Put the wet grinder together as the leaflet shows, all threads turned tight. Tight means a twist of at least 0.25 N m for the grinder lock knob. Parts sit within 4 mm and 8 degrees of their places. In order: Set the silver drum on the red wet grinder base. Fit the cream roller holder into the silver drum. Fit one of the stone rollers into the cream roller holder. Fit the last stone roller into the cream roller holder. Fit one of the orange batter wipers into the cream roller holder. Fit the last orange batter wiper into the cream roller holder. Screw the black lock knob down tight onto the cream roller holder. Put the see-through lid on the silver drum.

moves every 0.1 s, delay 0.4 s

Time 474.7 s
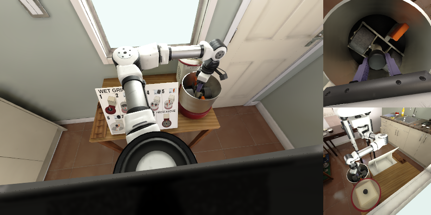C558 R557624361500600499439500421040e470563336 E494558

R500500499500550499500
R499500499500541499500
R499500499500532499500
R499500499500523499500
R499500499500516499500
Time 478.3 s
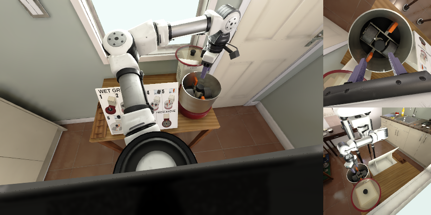C558 R557597365505600502451505413056e469549333 E494558

R496497547509460481500
R495496547509460481500
R494496547510460481500
R494496547510460482500e505502503
R494497544509461482500e510504506
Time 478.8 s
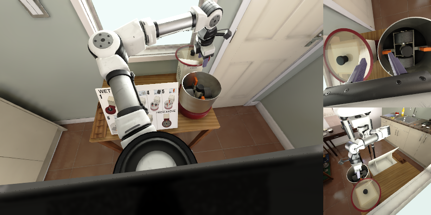C558 R556594386525593527529520406056e461549329 E494558

R494497540508464483500e514505508
R494497531507472487500
R496499521505481492500
R498500511503490496500
hold
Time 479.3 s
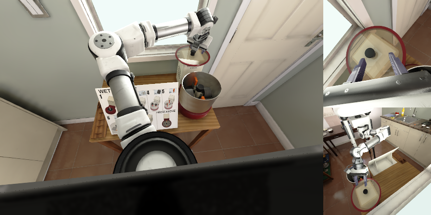C558 R553591410522577560588511455059e462549330 E494558

hold
R500500499
R500501499
R500508500
R500516500
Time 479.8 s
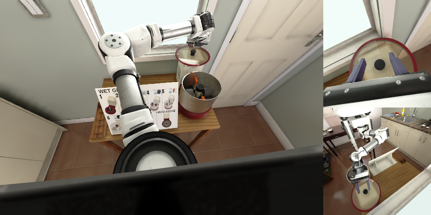C558 R551590420512570571599499484059e466551332 E494558

R501521500
R501521500
R500518499
R500513499
R500506500
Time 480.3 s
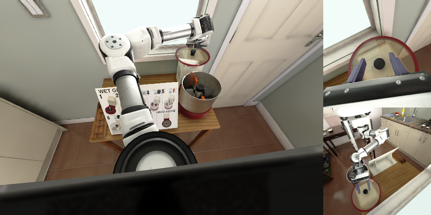C558 R551594420512570571599500484059e466552332 E494558

R500502500
hold
R500500500500500500460
R500500500500500500460
R500500500500500500460
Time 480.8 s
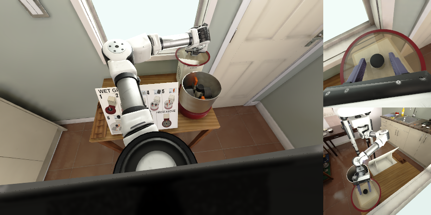C558 R551602420512569571599500484059e466556333 E494558

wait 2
R500500500500500500460
R500500500500500500466
hold
R500496500
R500488500
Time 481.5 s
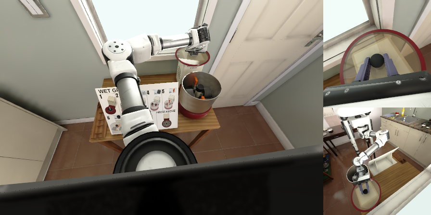C558 R551602420512569571599500484033e465556333 E494558

R500482500
R500481500
R500486500
hold
R500498500
hold
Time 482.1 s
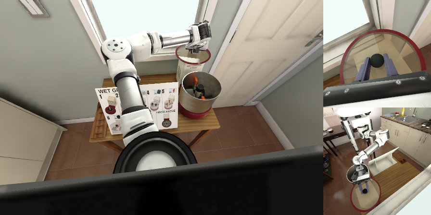C558 R551598420512570571599500484033e466555333 E494558

hold
R501500490500501500500
R503501478500502500500
R504501464500504500500
R506502454500505501500
R506502448500506501500e483490489
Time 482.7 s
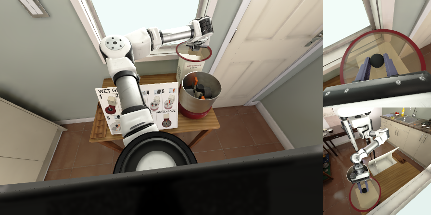C558 R551594420512569571599500484033e466553332 E494558

R507502445500506500500e485491489
R507503444499506500500e486493490
R507504445499506500500e489495492
R507504449500506500500e492496494
R506507453500505500500e495497496
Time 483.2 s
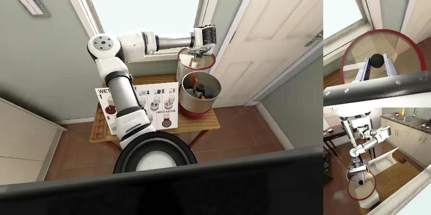C558 R553595401516569570597501477033e459550328 E494558

R505512462
R504517471499502500500
R503518480
R501515486
R501509492
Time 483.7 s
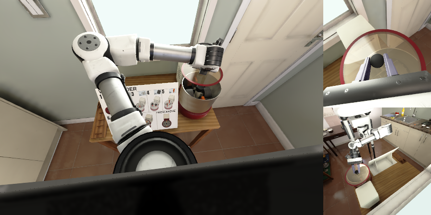C558 R557598373524569568594500467033e453548324 E494558

R500503497
hold
hold
R500501500
R500503499
